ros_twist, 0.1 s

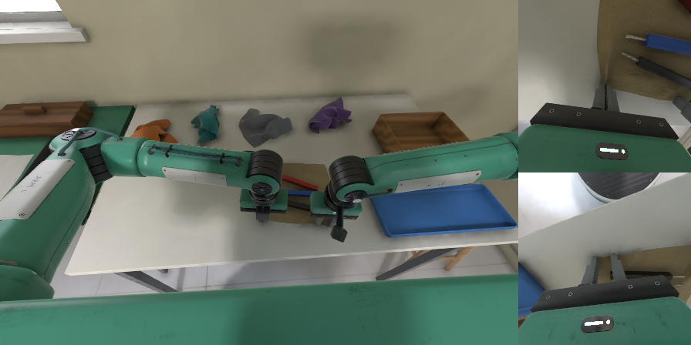R 367 -195 13, 1 0 -100, 11 99 0, 24. L 390 -28 13, 0 0 -100, -11 -99 0, 2. Head -3 53. Camera 128 -4 571, 60 -3 -80, -5 -100 0

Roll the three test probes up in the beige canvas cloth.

right_twist: {linear: {x: -0.003, y: -0.019, z: 0.000}, angular: {x: 0.00, y: 0.00, z: 0.00}}
right_gripper: {position: 0.032}
left_twist: {linear: {x: 0.000, y: 0.000, z: 0.000}, angular: {x: 0.00, y: 0.00, z: 0.00}}
left_gripper: {position: 0.005}
head: {pan: 0.00, tilt: 0.00}
